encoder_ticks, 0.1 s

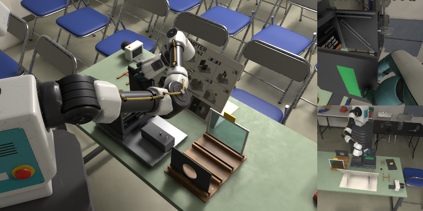R joints 22 56 68 110 -99 -148, 449 -443 209, 64 41 -65, -53 85 0, 0, tips 16 37 124, 24 52 126, 6 52 125, -10 41 58, -20 38 54. Torso joints 442. Base. Camera -593 -202 1067, 69 -21 -69, -29 -96 0
2300,2681,2827,3304,923,369,0,16,37,124,24,52,126,6,52,125,-10,41,58,-20,38,54,442,0,0,2048

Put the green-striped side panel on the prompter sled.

2304,2665,2806,3285,920,351,0,20,73,104,18,32,116,4,35,114,-10,41,58,-19,38,54,442,0,0,2048
